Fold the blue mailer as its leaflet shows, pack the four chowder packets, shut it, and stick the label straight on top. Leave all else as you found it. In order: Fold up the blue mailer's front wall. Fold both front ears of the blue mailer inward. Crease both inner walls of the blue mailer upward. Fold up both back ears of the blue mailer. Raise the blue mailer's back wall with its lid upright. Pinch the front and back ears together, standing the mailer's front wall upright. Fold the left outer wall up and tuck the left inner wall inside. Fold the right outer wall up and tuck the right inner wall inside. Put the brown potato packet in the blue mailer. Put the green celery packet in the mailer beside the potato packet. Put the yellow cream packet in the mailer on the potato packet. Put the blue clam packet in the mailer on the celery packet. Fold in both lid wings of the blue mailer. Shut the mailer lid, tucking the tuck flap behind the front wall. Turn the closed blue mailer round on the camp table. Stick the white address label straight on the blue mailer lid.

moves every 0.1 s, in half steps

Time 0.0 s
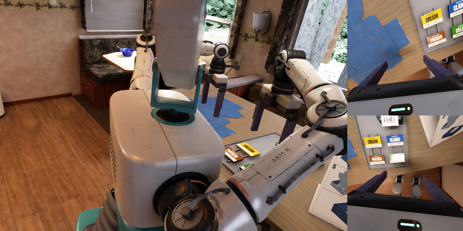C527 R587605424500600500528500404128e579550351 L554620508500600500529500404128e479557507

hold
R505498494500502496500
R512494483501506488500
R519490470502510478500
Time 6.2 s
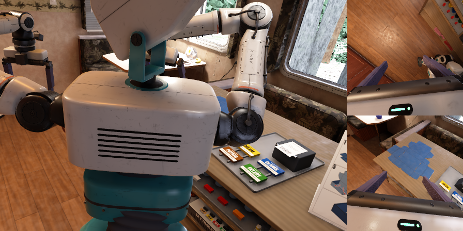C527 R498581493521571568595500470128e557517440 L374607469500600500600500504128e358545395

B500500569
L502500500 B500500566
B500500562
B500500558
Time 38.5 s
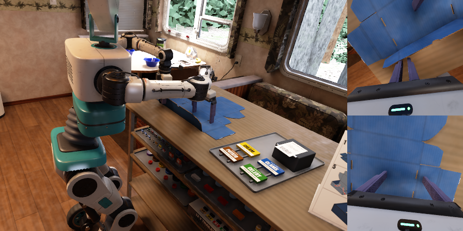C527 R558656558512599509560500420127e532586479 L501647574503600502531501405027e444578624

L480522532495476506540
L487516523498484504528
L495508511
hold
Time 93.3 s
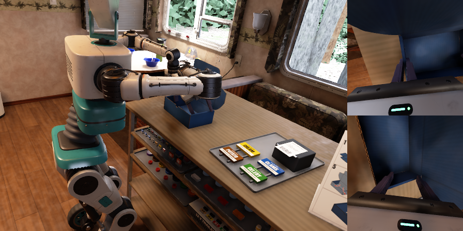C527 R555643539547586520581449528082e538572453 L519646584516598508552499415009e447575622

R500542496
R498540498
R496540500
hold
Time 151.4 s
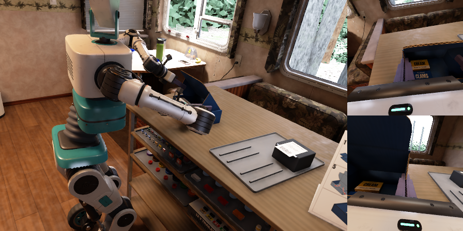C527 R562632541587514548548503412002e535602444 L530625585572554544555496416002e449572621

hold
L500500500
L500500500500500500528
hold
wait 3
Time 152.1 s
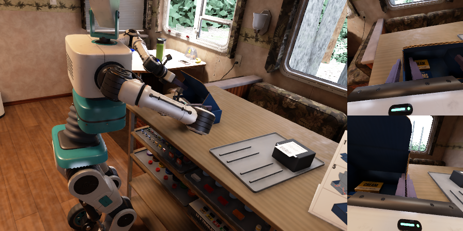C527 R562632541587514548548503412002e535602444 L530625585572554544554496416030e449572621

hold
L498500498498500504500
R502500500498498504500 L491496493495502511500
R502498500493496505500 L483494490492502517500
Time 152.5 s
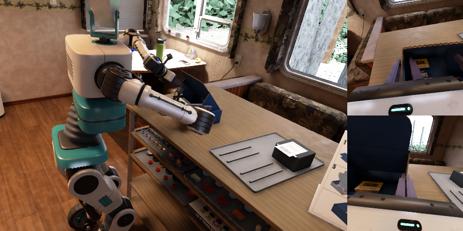C527 R562632541586514549549503413002e535602443 L529625584570558543554497416030e448571621

R502498498493496505500 L474492485487502525500
R502498498493496505500 L468490482484504532500e485466504
R502498498493496505500 L466488480482504534500
L465480490484506530500
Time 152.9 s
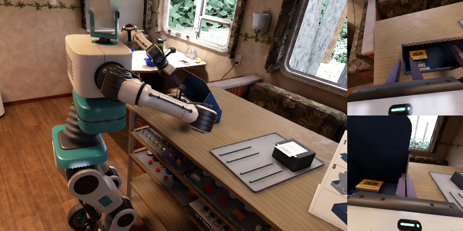C527 R562631541584520550551500414002e535599441 L522622580556576534552499415030e445565622

L460466518493514525500
L459454542502522520500
L470450549506528515500
L491452545509530513500
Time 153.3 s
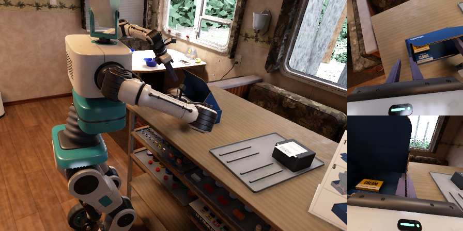C527 R562631541584520551552500414002e535598441 L514613587548584525538506408030e433561627

L512458534511532513500
L526464523511534513500
L530466519513534513500
L532466518513534513500
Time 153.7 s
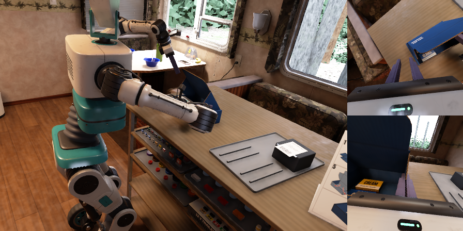C527 R562631541584520551552500414002e535598441 L518604593545587520513516402030e431559627

L533466514511534513500e520478486
L531468508511534513528
L533474496513534513500
L536478486513534512500
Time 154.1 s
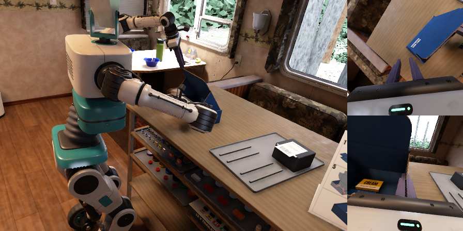C527 R562631541584520551552500414002e535598441 L525597595540590516485524404030e437555623

L539482474511534511500
L538484466511534513500
L539486462511534513500
L537488460511534511500
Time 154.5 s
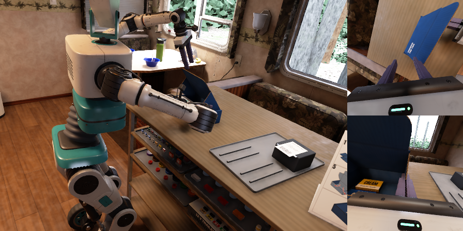C527 R562631541584520551552500414002e535598441 L534594588535593514458528414058e448552616

L537490460511534511500
L539492454511534513500
L545494437511534513500e558484432
L549496423511534511500e559484420
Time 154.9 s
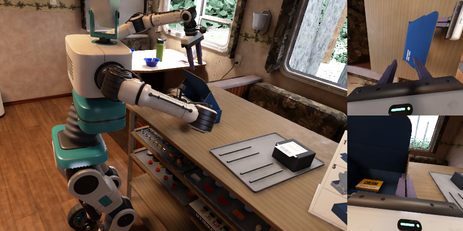C527 R562631541584520550552500414002e535598441 L543592577528595513435529430058e460549603

L548498417511534511500e558490412
L543500424509530509500e550496415
L533502443507522507500
L520500466506512503500
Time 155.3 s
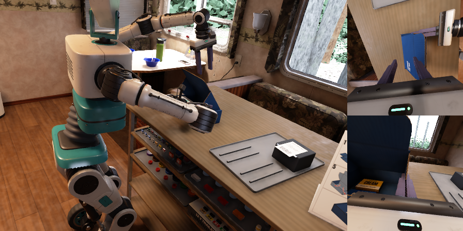C527 R562631541584520551552500414002e535598441 L551592560523596514419527448058e471548585

L510500485502506500500
hold
hold
L487514492
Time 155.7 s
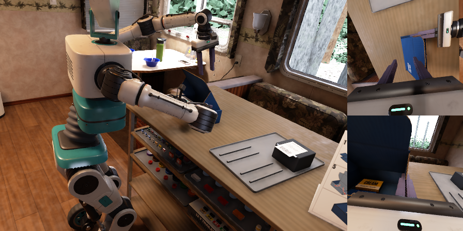C527 R562631541584520551552500414002e535598441 L553592559524596514417527451058e472548582

L472530483500502498500
L464540480503502494500
L464546480505500492500
L473558487505500494500
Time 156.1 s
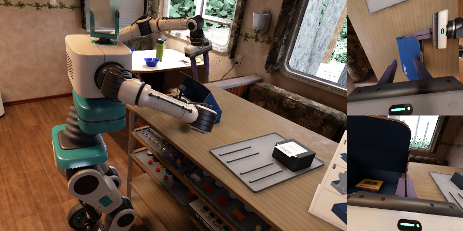C527 R562632541584519551552500414002e535599441 L546599554528595516418532452057e470550590

L487570494e498522520
L504568504495500509500
L515560510490500521500
L519550512485500526500
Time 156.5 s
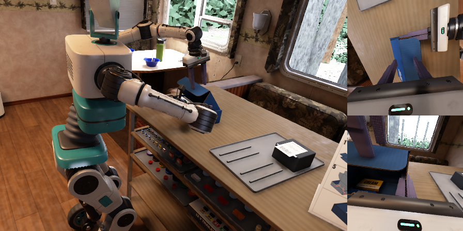C527 R562632541584520551552500414002e535599441 L545612554522597513416526451058e471556591

R502498500 L521542514482500530500
L521538514482500530500
L519532512485500526500
L515524510490500521500
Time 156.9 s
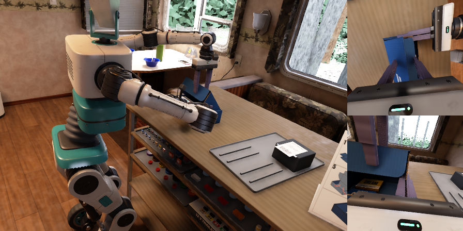C527 R562632541584521550551500414002e535598441 L549619557500600499414499450059e478563579

R498498500500500500518 L511516505492500513500
L506510503
R498500502 L504508502500500500500
hold
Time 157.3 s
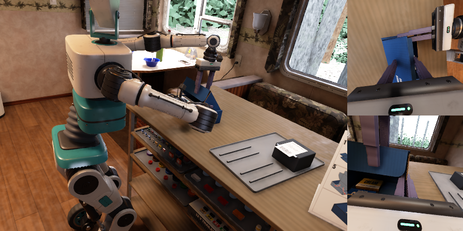C527 R562631541584521550551499414016e536598441 L550620557493600496414492450059e481565570

hold
hold
R498502498
R485498488
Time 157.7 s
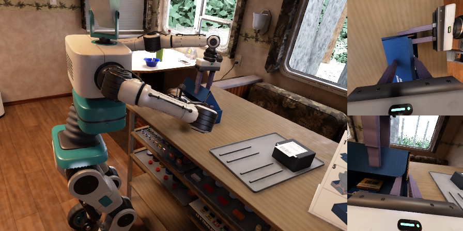C527 R561631541584521550551500414020e535598441 L550620557493600496414492450059e481565570

R468496480e501496494
R455496471500502502500
R450494464497504506494
R465500468494510513500 L502504500502500496500
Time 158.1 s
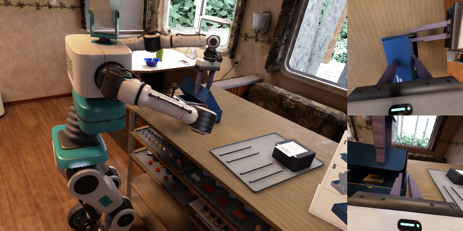C527 R552630534584524548550500413020e535599439 L550621557493600496414492450059e481565570

R485506476490516519500 L500506500505500492500
R494508481488516519500 L498508500505500491500
R496510483490514517495e502498520 L496508498505498489500
R501514490495510511500e502496514 L494506497505498489500
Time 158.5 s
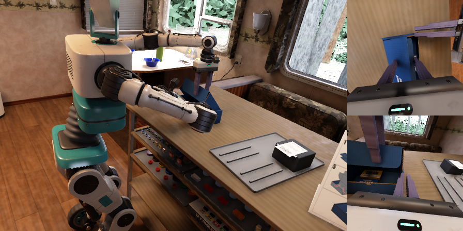C527 R550632530585539537540500408008e535599443 L549622557501600501414502449059e479564580

R504518498497506506497 L494506497505500491500
R508522501 L494506497505500492500
R508524503500500502497
R506514503 L498504500500500498500
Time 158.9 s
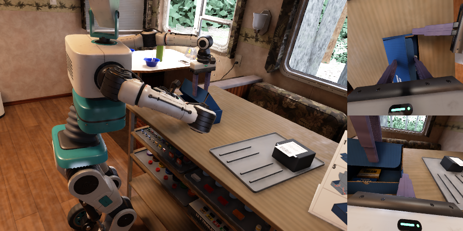C527 R551635530585540535538500408000e535600444 L548622556507600503414508450059e476564585

L498504500500500500500
R502512500
hold
L500504500
L498508500505500494500e493492511
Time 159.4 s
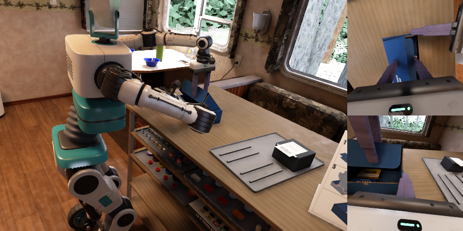C527 R552635530585539535538501408000e535601444 L548622556507600503414508450059e476564586

L494514497510500487500
L492520497512500479500
L490522497515500476500
L490524497515500476500
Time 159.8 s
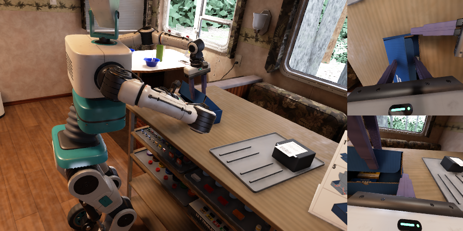C527 R552635530585539536538501408000e535601444 L546625555523597513417526451059e472562593

L489526495512500481500
L489528495507500489500
L489528495
L491522495495500508500
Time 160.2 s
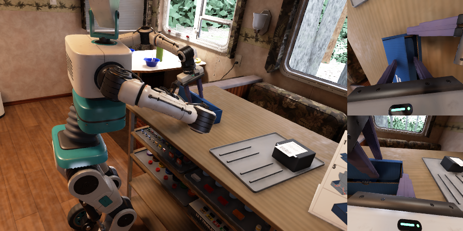C527 R552635530585539536538501408000e535601444 L544630554533592519420538453060e471563596

L492516495492500513516
L487514492495500511500
L481516490497500508500
L483514490495500509500e502498496
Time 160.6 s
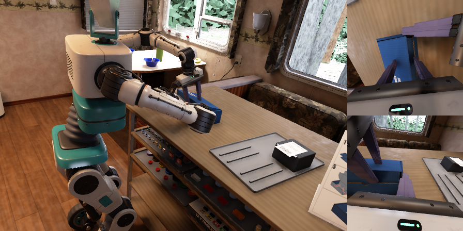C527 R552635530585539535538501408000e535601444 L541633552528595516418532452072e471564596

L491510495492500515500e502502496
L492514495488500521500
L492516495485500526500
L494516495485500526500
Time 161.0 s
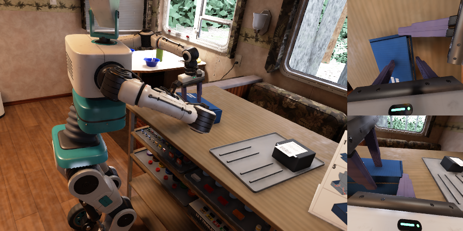C527 R552635530585539535538501408000e535600444 L540635551515599508415517450076e472566595

L496518496485500524500
L498520498488500519500
L498520498492500513500
L500514498
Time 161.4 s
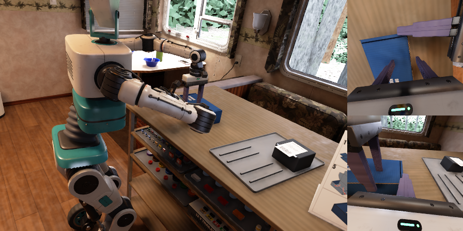C527 R552635530585539535538501408000e535600444 L539638551502600501414502449076e475570591

hold
hold
R498500500495498509500 L502488502
R494490497490494517500 L505468513498500504460
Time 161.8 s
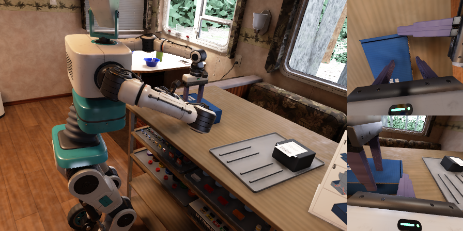C527 R552635530584542535539500408000e535600443 L539638551501600501414501449076e475570591

R488482497489490523500 L519466544496498498460
R476482495491486527500 L532480574497496492460
R468492494492484531500 L538492593497496490500e485496528
R466500494492484533500 L541496597499496490460e483498524
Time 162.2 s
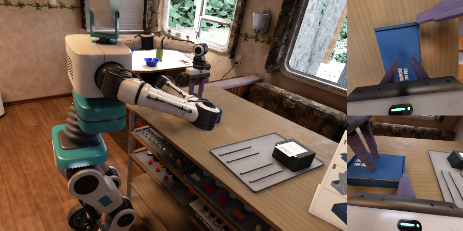C527 R547632529570560539547503412000e536594437 L545633565505600498415504447038e472569595

R464504494492484533500 L541496597499494490462e490504517
R462504494492484531500 L540498595499494490500e490508513
R464506494492484531500 L539498597499494488500e499506508
R468514498494484532500 L538502591499496488500
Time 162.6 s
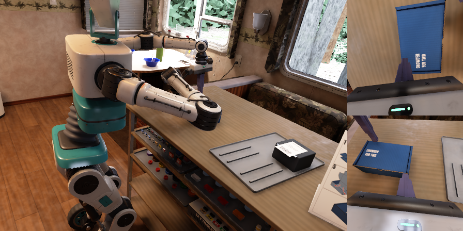C527 R539633528548577542556510418000e535589430 L554632587513599497418509444000e471570598

R481540510498490520500 L527528567501496492500
R492566519499496508500e499524512 L516556538500498496500
R500564522e500526518 L506558517
R504544517 L498544502502500498500
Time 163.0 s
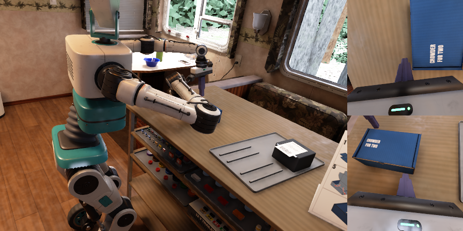C527 R537644531538581543559515420000e535593431 L558641597516599497419512443000e471576598

R511522511 L489524493
R519506510500500500500 L481508490
R530502505498500502500 L470500497
R540500499498500502500 L460500499
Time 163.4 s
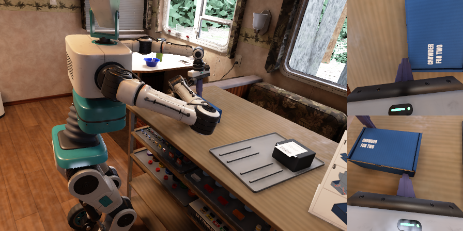C527 R541647533538582543559514420000e535594432 L554644596517598498419513442000e467577604

R551498498498500504500 L448500500e456488549
R557500498498500504500 L442500499
R560500505498500504500 L440500497
R559500509498500504500 L441502491
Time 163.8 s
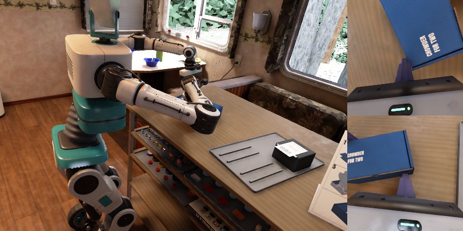C527 R553647533535584541558515420000e535592431 L542644596518598498419514442000e457575615

R557500516498500504500 L443500486
R554500522498500504500 L444500480
R549500526498502504500 L449500472
R545498529498502504500e508490537 L453500469e476492515
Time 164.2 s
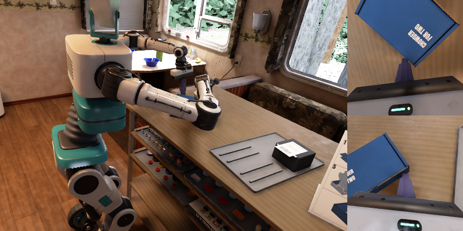C527 R564647538532586539558515420000e536592436 L529644592518598498419514442000e448575621

R537498530500500504500 L463500472
R527500527500500502500 L471500475
R520502520 L480502480
R513500513500500500500 L488500485
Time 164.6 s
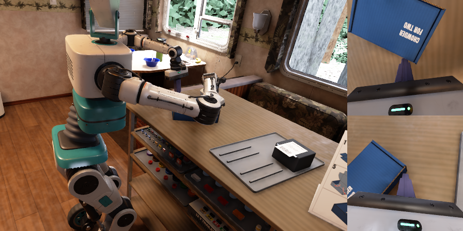C527 R571647543531587538557516419000e537591443 L523644586518598498419514442000e445574623

R507500507 L493500491
hold
hold
hold
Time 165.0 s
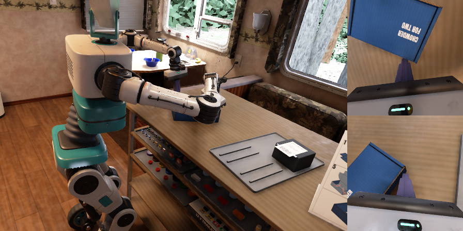C527 R572647544530587539557516419000e537591444 L522644585517598498419513442000e445574623

R500492482 L498494518
R504478468 L496482532
R503444476 L497450524
R503416490500500500540 L503424506498502500510
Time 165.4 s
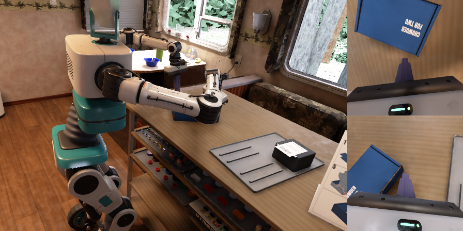C527 R572638540531587539557516419000e537588440 L522636589517598498419513443000e442572624

R510422485502508498500e503462492 L521430496496510502507e515468488
R519444474506518497500e499474476 L541454493494520503500
R529470461509526493500e496490465 L555476490491528505500
R533486453511530491500 L562488489489532505500
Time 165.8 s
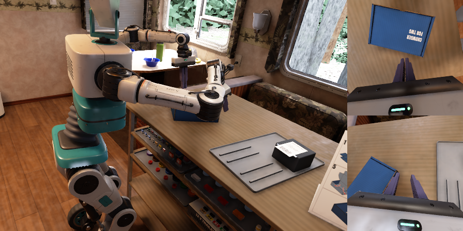C527 R577627533540583538545518413040e537583436 L531627588513599489410507456004e449567620

R534494451513532491500 L564492489489532505500
R534494451515534492500 L563490491492532503500
R534494449515534492500 L561492491492532503500
R534494449513532491500 L557494492492528503500
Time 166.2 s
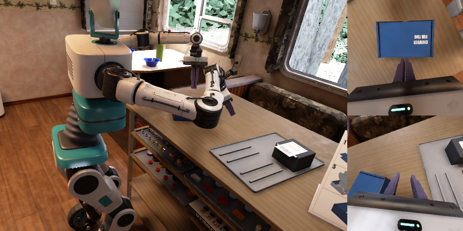C527 R584626522554576535523526406040e535585426 L544625585505598479402501479004e464569606

R536492448513532489500 L545496497494522501500
R534494447513534489500 L528496499496514500500
R532494447513534491500e491502477 L514498500498506500500
R534494449513532491500e491500477
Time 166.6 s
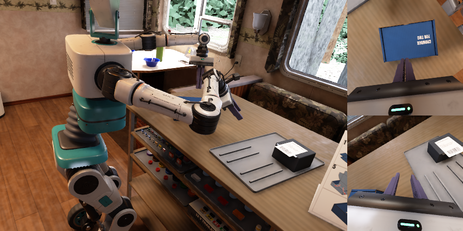C527 R592624510568569527501535406040e532586420 L549624584502597475401499489004e474569593

R534494447513532491500 L502500502502500498500
R532496447513532491500
R530494451513534489500
R529498453513534489500
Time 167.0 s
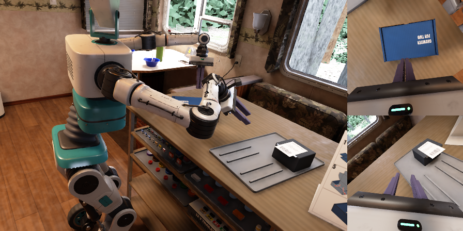C527 R599623499578561515481545413040e530588416 L550624585503597476401500488004e473569593

R527498455513534491500
R527498457513534491500
R525496459513532491500e502504504
R523498458513532491500e502504504
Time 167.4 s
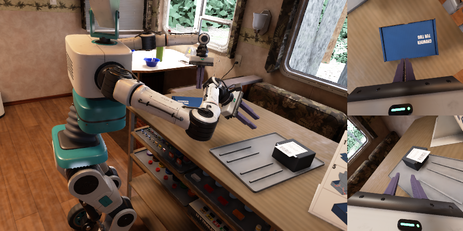C527 R605623489583555501464555425040e530590416 L550625585503597476401500488004e473569593

R525498457513534489500e503506508
R525500457513534489500
R523498456511532491500
R523498458513532491500
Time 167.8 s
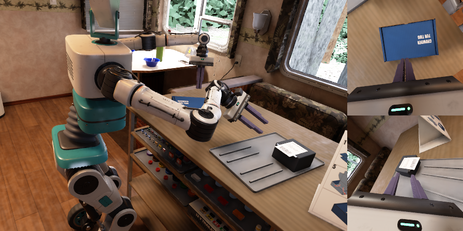C527 R610622480585550484451565442040e531592418 L550624585503597476401500488004e473569593

R523498458513532491500
R521500458513532491500
R521500458513532491500
R518500462511530491500
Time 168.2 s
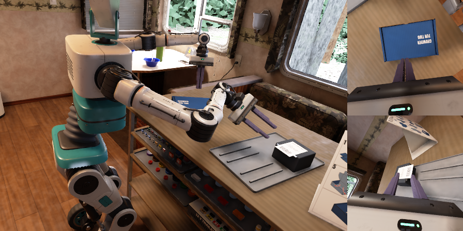C527 R615622470583547468444574462040e532594421 L550624585503597476401500488004e473569593

R513500471509524493500
R508500481507516495500
R505500491
hold
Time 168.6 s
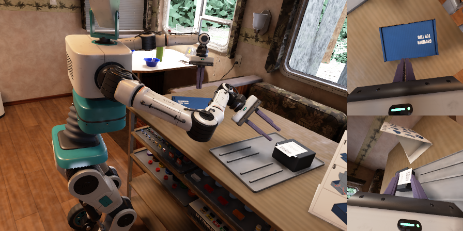C527 R617622467581545462443577471040e532596423 L550624585503597476401500488004e474569593

hold
hold
R511516495500502500500e500498500
R521534488
R530544487
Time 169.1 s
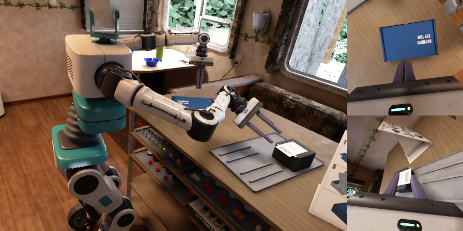C527 R619626466580545461443577471040e532596424 L550624585503597476401500488004e473569593

R534546484500502500500
R536536482
R536526484
R534518488500498500500
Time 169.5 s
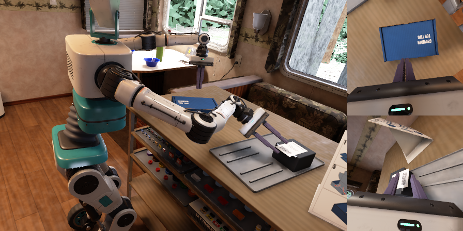C527 R627634462580545460442577472040e532599426 L550624585503597476401500488004e473569593

R529512489
R519500494
R510488501
R504478502
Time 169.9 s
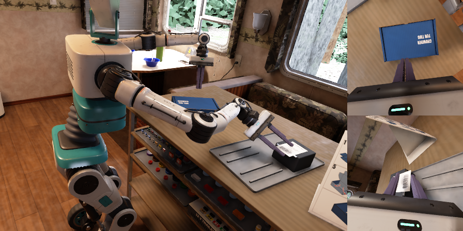C527 R631635461580545461442577471040e533599427 L550624585503597476401500488004e473569593

R500476500
R498484500
hold
hold
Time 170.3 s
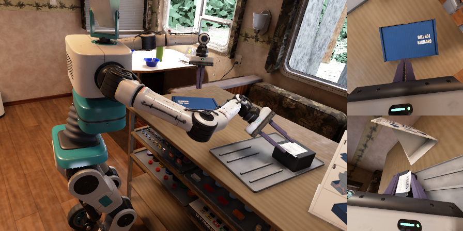C527 R631631461580545461443577471040e533598426 L550624585503597476401500488004e473569593

R500502498500500500460
hold
R500500500
hold
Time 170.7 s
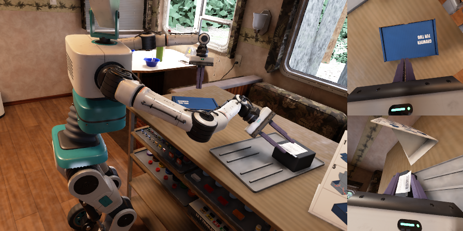C527 R631631460580545461443577471040e533598426 L550624585503597476401500488004e473569593

hold
hold
hold
hold
